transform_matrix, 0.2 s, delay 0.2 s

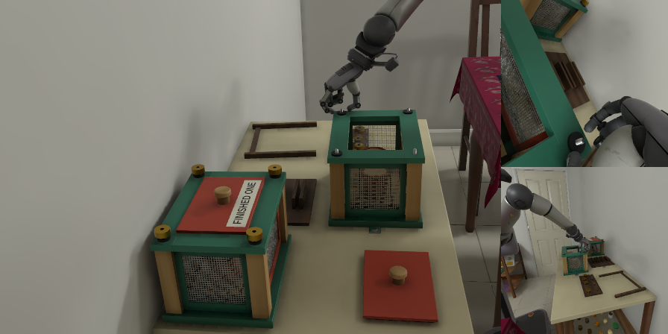R 556 -211 159, -1 0 -100, 100 9 -1, 17, tips 14 19 90, 14 61 91, 6 36 57, -8 34 50. Base. Camera 826 1042 661, -3 -90 -44, -99 8 -9
matrix: -0.086 0.996 -0.006 0.556 0.996 0.086 -0.002 -0.211 -0.001 -0.007 -1.000 0.159; gripper: 0.017; thumb: 0.014 0.019 0.090; index: 0.014 0.061 0.091; middle: 0.006 0.036 0.057; ring: -0.008 0.034 0.050
base: 0.000 0.000 0.000

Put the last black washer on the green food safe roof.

matrix: -0.284 0.959 -0.002 0.547 0.959 0.284 -0.003 -0.263 -0.003 -0.003 -1.000 0.169; gripper: 0.018; thumb: 0.013 0.018 0.090; index: 0.014 0.062 0.091; middle: 0.006 0.036 0.061; ring: -0.008 0.033 0.054
